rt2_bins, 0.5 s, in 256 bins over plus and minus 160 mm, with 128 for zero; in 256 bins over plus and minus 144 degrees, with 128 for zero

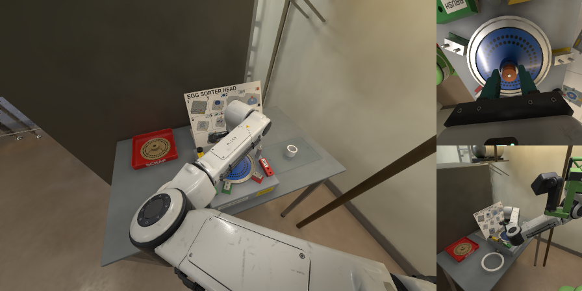R 794 -98 942, 0 0 -100, 98 -21 0, 40. Base. Camera 509 154 1443, 57 -35 -75, -52 -85 0

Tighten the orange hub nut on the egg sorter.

0 128 128 128 128 128 135 255 128 128 128
